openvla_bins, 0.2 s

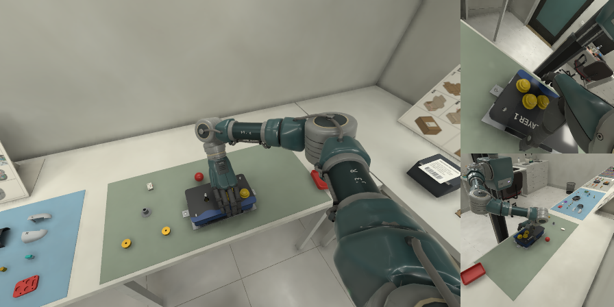R -4 133 655, 3 73 68, 34 63 -69, 96, tips 15 -27 114, 21 121 115, 4 121 116, -12 122 112, -28 118 92. Base. Head -20 46. Camera 608, 0 -69 -72

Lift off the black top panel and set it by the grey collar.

128 132 131 128 128 128 255 128 133 131 128 122 131 128 122 132 128 124 131 128 125 131 128 128 128 128 128
